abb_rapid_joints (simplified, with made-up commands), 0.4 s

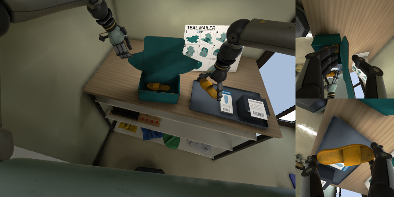R joints 105 36 -118 84 -73 10 111, 604 -285 962, 3 -6 -100, 90 43 1, 126, tips 0 -81 142, 23 74 147, 0 83 142, -23 73 147. L joints 111 29 -116 68 -57 32 -48, 712 170 1082, 18 -37 -91, 98 -5 21, 36, tips 0 28 145, 23 -26 147, 0 -26 147, -23 -26 147. Torso joints 768. Base. Head 6 54. Camera 129 7 1484, 57 6 -82, 10 -99 0
T_ROB_R: MoveAbsJ [105.3,36.3,-118.1,84.4,-73.4,10.3,111.4], v10, fine, tool0;
T_ROB_R: g_MoveTo 126.1;
T_ROB_R: Set_thumb [0.0,-81.3,142.0];
T_ROB_R: Set_index [23.0,73.5,147.2];
T_ROB_R: Set_middle [0.0,83.3,141.7];
T_ROB_R: Set_ring [-23.0,72.5,147.0];
T_ROB_L: MoveAbsJ [110.9,29.5,-116.1,67.9,-57.2,31.9,-47.9], v10, fine, tool0;
T_ROB_L: g_MoveTo 36.1;
T_ROB_L: Set_thumb [0.0,27.8,144.9];
T_ROB_L: Set_index [23.0,-26.0,146.6];
T_ROB_L: Set_middle [0.0,-26.0,146.6];
T_ROB_L: Set_ring [-23.0,-25.7,146.5];
Set_torso [767.8];
Set_base [0.0,0.0,0.0];
Set_head [5.8,54.5];

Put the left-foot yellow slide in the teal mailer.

T_ROB_R: MoveAbsJ [107.7,31.2,-118.6,88.1,-72.2,10.5,99.7], v150, fine, tool0;
T_ROB_R: Set_thumb [0.0,-74.4,145.0];
T_ROB_R: Set_index [23.0,71.5,147.2];
T_ROB_R: Set_middle [0.0,74.4,145.7];
T_ROB_R: Set_ring [-23.0,68.6,149.0];
T_ROB_L: MoveAbsJ [111.0,29.5,-116.1,67.9,-57.3,32.0,-47.9], v10, fine, tool0;
T_ROB_L: g_MoveTo 36.2;
T_ROB_L: Set_thumb [0.0,27.9,145.1];
T_ROB_L: Set_index [23.0,-26.1,146.8];
T_ROB_L: Set_middle [0.0,-26.0,146.8];
T_ROB_L: Set_ring [-23.0,-25.7,146.7];
Set_base [0.0,0.1,0.0];
Set_head [5.6,54.4];
